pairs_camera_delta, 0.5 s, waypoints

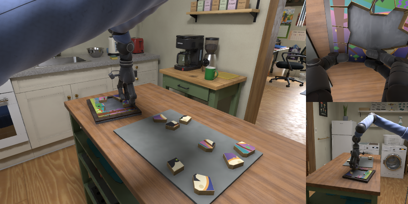R -124 -3 918, -2 91 42, -46 -38 80, 42, tips 0 -33 158, 15 32 160, -15 32 161. Base. Camera 403, 0 -92 -39

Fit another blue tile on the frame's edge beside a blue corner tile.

position x=+4 y=+12 z=+2 grip=-15 thumb thumb_x=+0 thumb_y=+3 thumb_z=-1 index index_x=+0 index_y=-2 index_z=-1 middle middle_x=+0 middle_y=-2 middle_z=-1 | base forward=+0 left=+0 turn_left=+0.0
